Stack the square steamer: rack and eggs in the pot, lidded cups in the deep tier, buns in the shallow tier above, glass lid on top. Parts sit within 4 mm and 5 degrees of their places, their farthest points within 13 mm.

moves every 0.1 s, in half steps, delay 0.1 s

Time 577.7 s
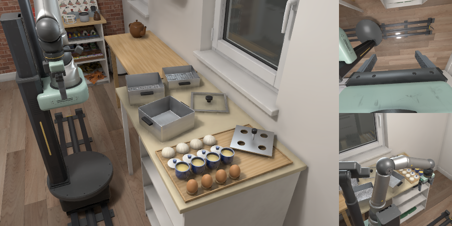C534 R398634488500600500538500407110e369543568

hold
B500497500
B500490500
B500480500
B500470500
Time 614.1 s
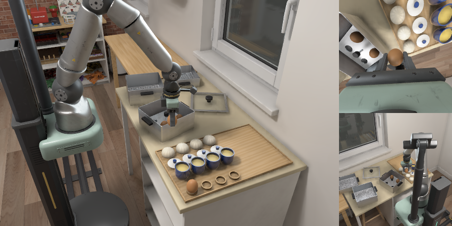C534 R498679505500600500508500400042e442550493

R449500598
R450500596500496500500e482492531
R450498596500496500500
R450502591502496501500
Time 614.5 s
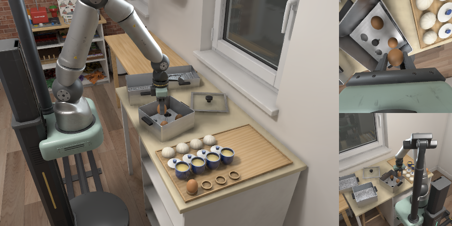C534 R487679526501600500511499401042e437548501

R455506585
R465514565
R477520542
R490514520
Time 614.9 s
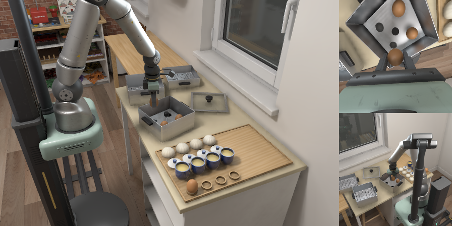C534 R479681541500600500512500401042e438549507

hold
R500500500
hold
R500504500
R500522500
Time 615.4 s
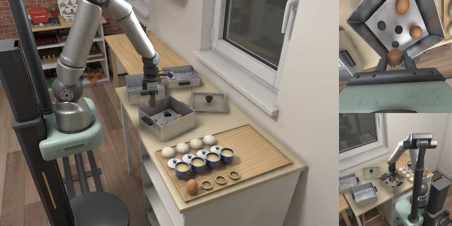C534 R478682541500600500512500401042e438550508

R502544501
R501562503
R500568500
R498564499
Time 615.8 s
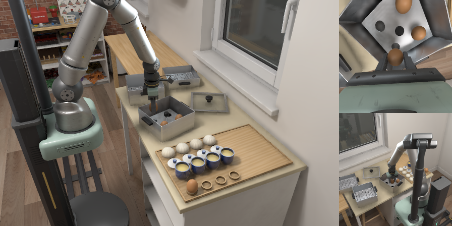C534 R478693542500600500512500401042e448556514

R500552500
R500538500
R500526500
R500512500
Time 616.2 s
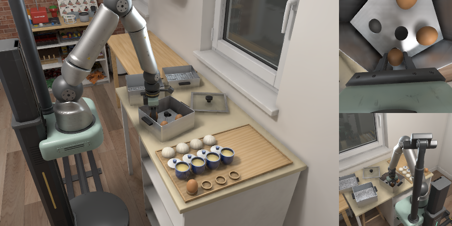C534 R478703542500600500512500401042e454560518

hold
R500500500
hold
R500500500499500502517
hold
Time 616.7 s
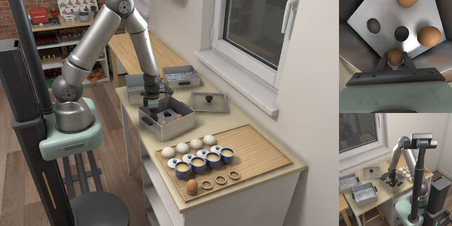C534 R478705542500600500512500401042e455562519

hold
hold
R500496500
R500474500
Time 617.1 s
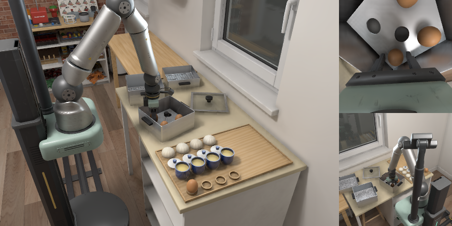C534 R478704542499600500512500401059e455561519

R501448498
R504424487
R510412471
R518422451
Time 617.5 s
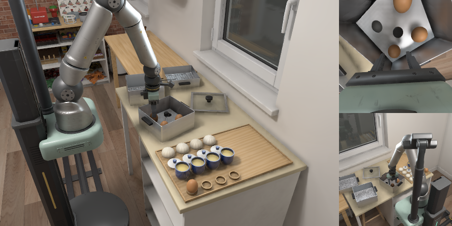C534 R479691539500600500512500401059e448555513

R526440430500502500500
R533464416500504500500
R535484408500504500500
R537498404500504500500
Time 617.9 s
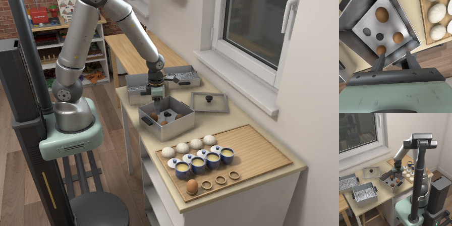C534 R485680523500600500511500401059e437548501

R536502402498504499500e513506457
R536504402
R538506402500504500500
R537506404500504500500
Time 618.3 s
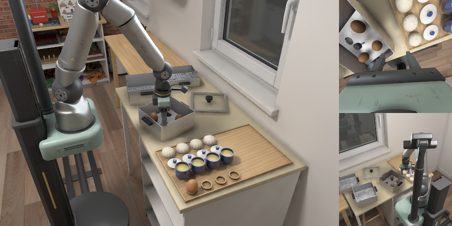C534 R495681499500600500507500400059e441550489

R535506403
R535506403498504499500
R537506404
R537504404500504500500
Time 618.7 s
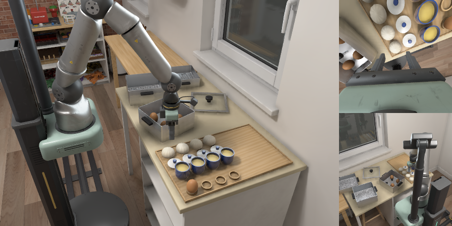C534 R503682478500600500505500400059e445554480

R535504403500504500500
R535506403498504499500
R537506404498504499500
R537508404
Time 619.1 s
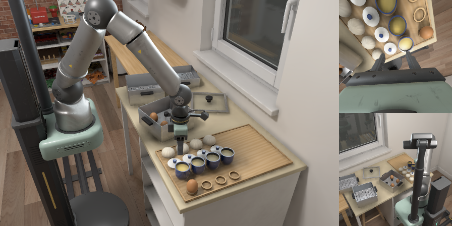C534 R511683456500600500502500400059e450559470

R534510405500504500500e519536445
R533518411
R529526423
R521532445
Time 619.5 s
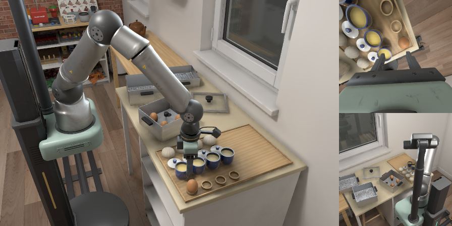C534 R518687437499600500500500400059e455568458

R511534470499502497500
R504522487
hold
R500500500
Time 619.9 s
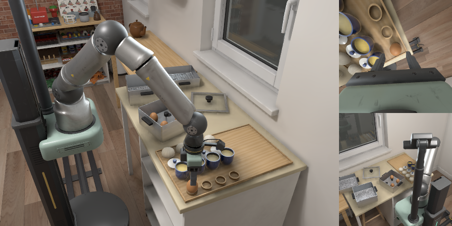C534 R520692432500600500499500400059e457572456

hold
R500502500
R499518502
R499536502
R500548500
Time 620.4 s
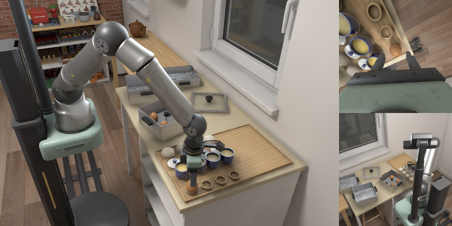C534 R520695433500600500499500400059e458572455

R500550500
R502544501
R500532500
R500516500
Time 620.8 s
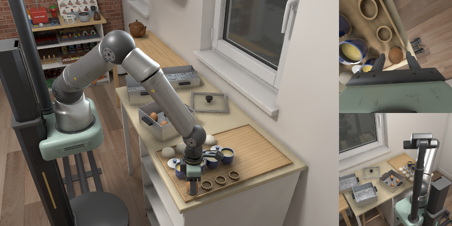C534 R520705432501600500499500400059e463579453

hold
R500500500
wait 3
R500500500499500502478
hold
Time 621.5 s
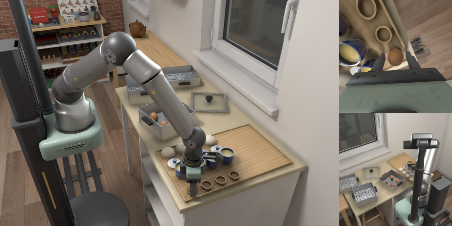C534 R520706432500600500499500400058e463579453

hold
hold
R500488500
R499464502
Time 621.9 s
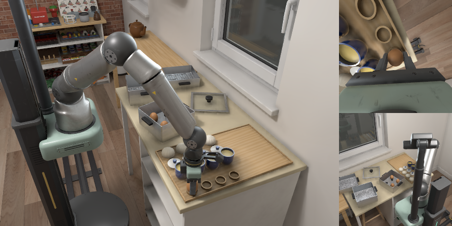C534 R520705432500600499499499400042e463579454

R497440510
R495420529
R492418552
R487432574
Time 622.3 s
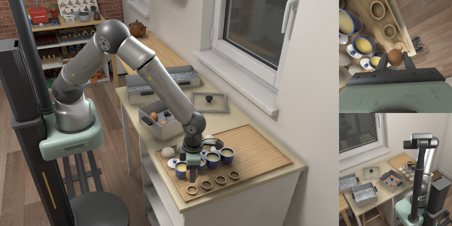C534 R518689439500600499499499400042e456568460

R485450589
R482464598502500501500
R480476602
R481484605
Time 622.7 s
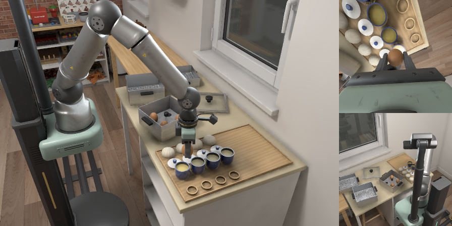C534 R514681460500600500499500400042e451559472

R481490605e484478541
R479496604
R479498604
R481498605
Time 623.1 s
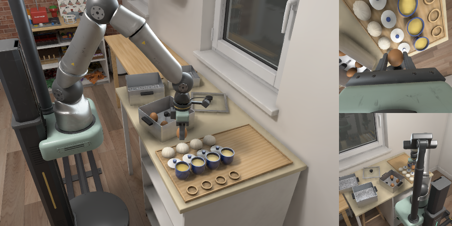C534 R510679483500600500499500400042e448555482

R481498605
R481498605
R480498606
R480500606
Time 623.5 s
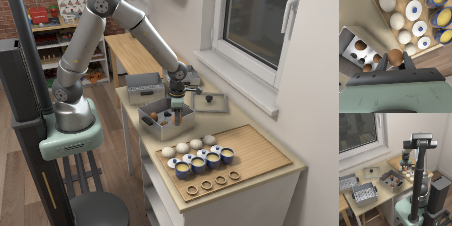C534 R505679507500600500499500400042e446553493

R481500605
R481498605
R481498605
R481500605501500498500
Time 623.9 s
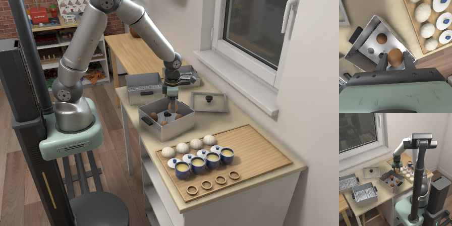C534 R501679530500600500499500400042e446553503

R482502603
R483504597
R485510580e514514534
R489518557
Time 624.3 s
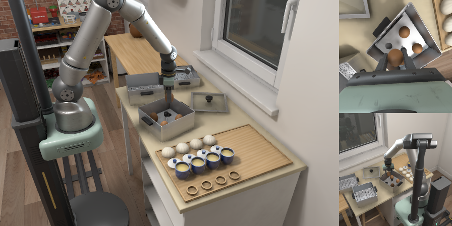C534 R497680551501600500499500400042e448555513

R495518533
hold
R499500502
hold
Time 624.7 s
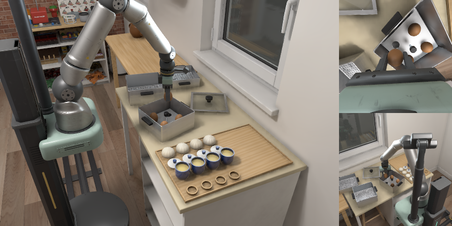C534 R496682556501600500499500400042e450557515

R500500500
R501512498
R501532498
R500554500
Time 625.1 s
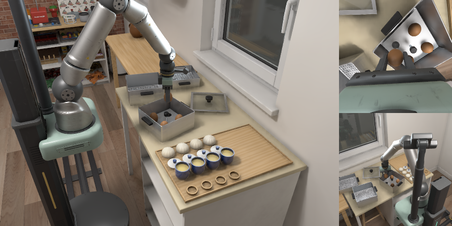C534 R496684555501600500499500400042e450557515

R500568500
R500568500
R498558499
R498546499
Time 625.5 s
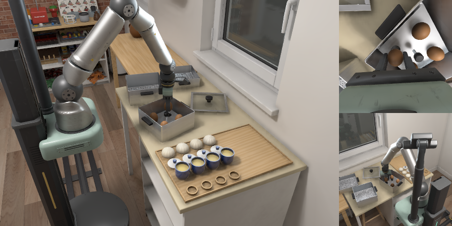C534 R496700555500600500499500400042e459566521

R501532498
R501518498
R500508500
hold
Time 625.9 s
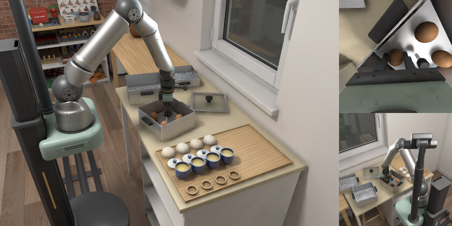C534 R496705555501600500499500400042e462568523

hold
R500498500500500500517
hold
hold
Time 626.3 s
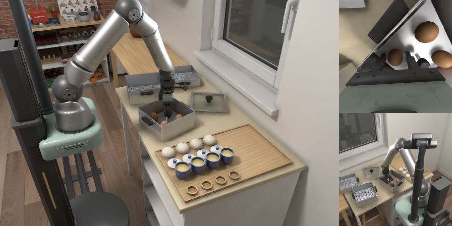C534 R496705555501600500499500400059e462568523

hold
R500496500
R500472500
R499442502
R496416503500498500500
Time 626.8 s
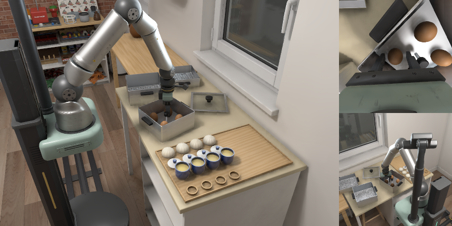C534 R496700555501600500499500400059e458565521

R492404507500496500500
R477418520499484502500
R463442533499470502500
R462466537500464500500
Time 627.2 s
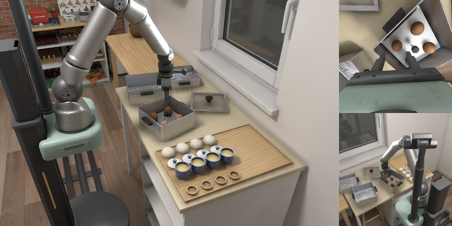C534 R493682559500600500509500400059e447556516

R460482536500462500500e486492497
R459492538499462502500
R459498538500462500500
R458498539500462500500
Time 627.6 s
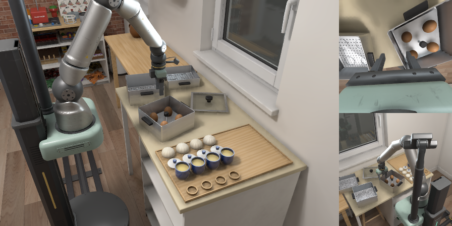C534 R484678567500600500537500407059e444554517

R458498539500462500500
R459500538500464500500
R459500538500464500500
R459498538500462500500
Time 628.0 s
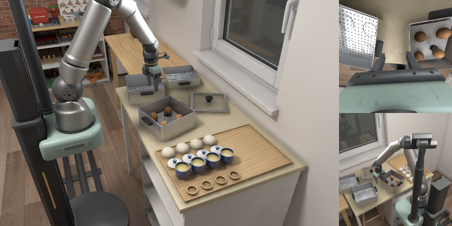C534 R474678575501600500562499422059e443554520

R459498538499462502500
R459498538499462502500
R459498538502464501500
R459498538502464501500
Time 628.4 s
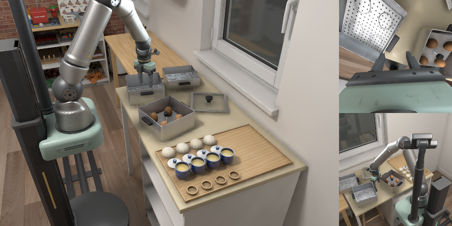C534 R465677584500600500582500443059e442555523

R459498538500462500500
R459498538500462500500
R457498537500462500500
R459498538500464500500
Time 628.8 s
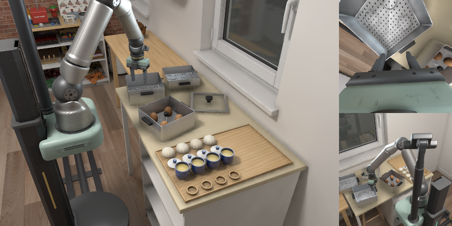C534 R455677592500600500595500469059e442557527

R458498539500464500500
R459500538500462500500
R459502538500462500500e512516521
R458508539500462500500
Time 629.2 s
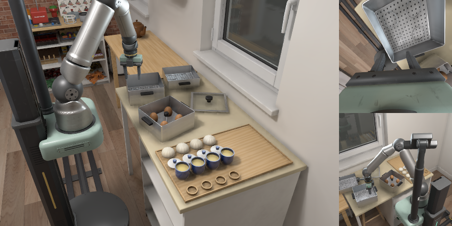C534 R446676600500600500600500498059e443559532

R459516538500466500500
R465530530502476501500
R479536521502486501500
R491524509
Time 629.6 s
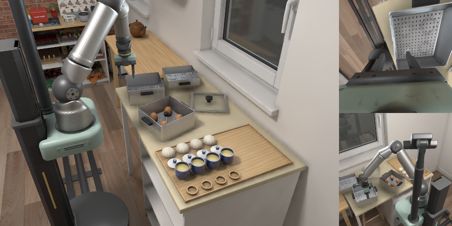C534 R438681608500600500598500520059e445564540

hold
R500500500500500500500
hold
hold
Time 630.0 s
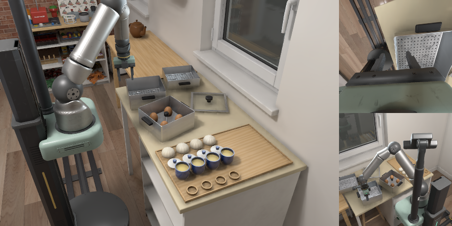C534 R437683608500600500598500522059e445565541

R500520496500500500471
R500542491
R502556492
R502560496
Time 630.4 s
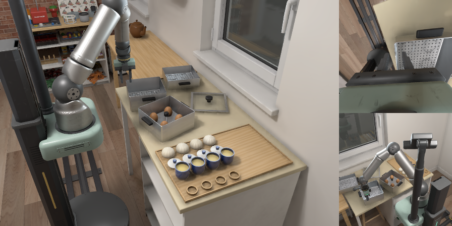C534 R437689607500600500598500522030e447568544

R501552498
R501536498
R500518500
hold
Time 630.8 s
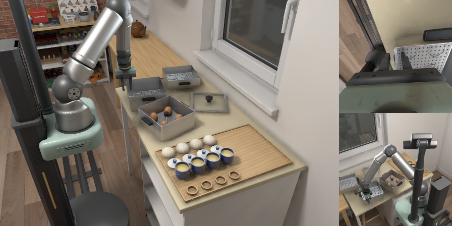C534 R437699607500600500598500522030e448572548

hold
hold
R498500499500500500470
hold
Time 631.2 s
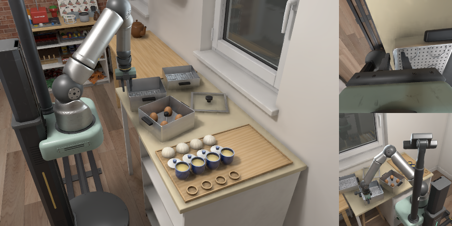C534 R437700607500600500598500522016e448572549

hold
hold
R501488498
R501466498
R505438498500504500500
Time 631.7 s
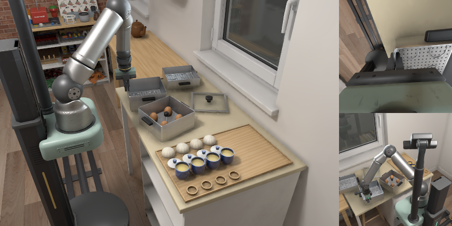C534 R437698607499600500598501522003e448571546

R510414494499506497500
R515406483500512496500
R521416475500524496500
R530432468497532496500
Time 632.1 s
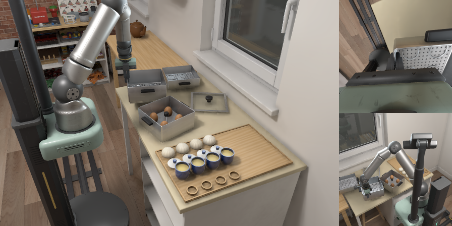C534 R440680604498600501599501513003e444560534

R538444459497536496500
R546454449496540496500
R548464444494540495500e479474458
R551474443494540495500e481478462
